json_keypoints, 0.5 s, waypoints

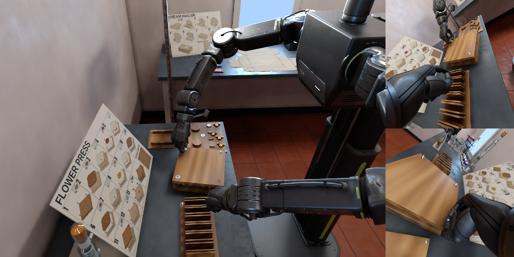R 544 -25 55, 0 0 -100, 37 93 0, 6, tips 14 25 91, 15 50 92, 5 37 54, -8 35 49, -18 35 44. L 454 310 123, 0 0 -100, -54 84 0, 0, tips 28 -66 79, 24 -93 101, 4 -33 54, -8 -32 50, -18 -31 46. Base. Camera 564 719 736, -6 -79 -61, -100 7 0
{"right": {"points": [544.4, -25.2, 174.6, 539.6, -37.0, 54.5, 549.2, -12.7, 54.6], "thumb": [14.3, 25.0, 90.6], "index": [15.0, 50.3, 91.8], "middle": [5.5, 37.0, 54.3], "ring": [-8.2, 35.3, 48.8], "little": [-18.1, 34.5, 44.1]}, "left": {"points": [454.3, 309.6, 242.6, 448.8, 318.3, 122.6, 459.7, 301.5, 122.6], "thumb": [27.5, -65.6, 79.4], "index": [24.0, -92.7, 101.4], "middle": [4.5, -33.4, 54.0], "ring": [-8.1, -31.6, 49.5], "little": [-18.3, -31.4, 45.7]}, "base": [0.0, 0.0, 0.000]}

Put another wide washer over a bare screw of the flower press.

{"right": {"points": [544.8, -24.9, 173.4, 538.5, -40.9, 53.4, 551.3, -8.4, 53.5], "thumb": [13.8, 18.5, 91.1], "index": [14.0, 58.6, 91.9], "middle": [5.5, 36.5, 57.8], "ring": [-8.2, 35.3, 50.8], "little": [-18.1, 34.0, 46.1]}, "left": {"points": [454.8, 310.1, 242.6, 449.3, 318.7, 122.6, 460.2, 301.9, 122.6], "thumb": [27.6, -66.2, 79.0], "index": [23.9, -92.5, 101.5], "middle": [4.5, -33.4, 53.9], "ring": [-8.0, -31.2, 49.6], "little": [-18.2, -31.4, 46.5]}, "base": [0.0, -0.1, 0.000]}
